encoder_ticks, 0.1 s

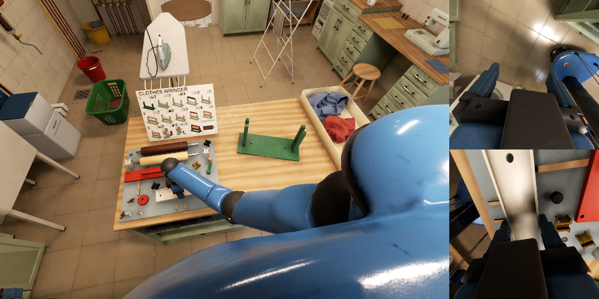R joints -30 22 60 3 -84 -50, 486 28 881, -5 3 -100, 98 -19 -5, 58. L joints 62 26 71 0 -97 -62, 323 671 980, 0 0 -100, 0 -100 0, 94. Torso joints 845. Base. Head -25 57. Camera 96 -27 1758, 50 -23 -84, -42 -91 0
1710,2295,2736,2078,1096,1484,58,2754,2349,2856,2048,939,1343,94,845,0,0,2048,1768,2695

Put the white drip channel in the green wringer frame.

1758,2219,2902,2059,1039,1465,48,2753,2349,2853,2048,941,1343,94,845,0,0,2048,1768,2695
